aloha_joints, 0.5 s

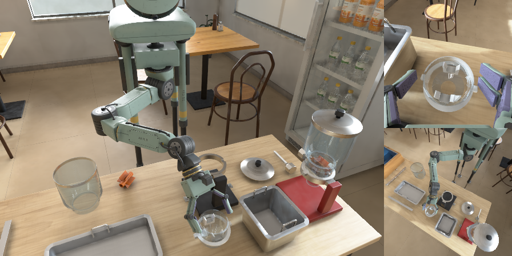R joints 48 91 -84 95 66 -54 -146, 934 57 869, 70 26 -66, 34 -94 0, 110. Torso joints 567. Camera 1397 -135 1554, -80 20 -57, 24 97 1
[0.840, 1.585, -1.466, 1.660, 1.156, -0.935, -2.541, 0.92, 0.567]

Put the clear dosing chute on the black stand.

[0.841, 1.583, -1.496, 1.662, 1.140, -0.908, -2.525, 0.92, 0.565]
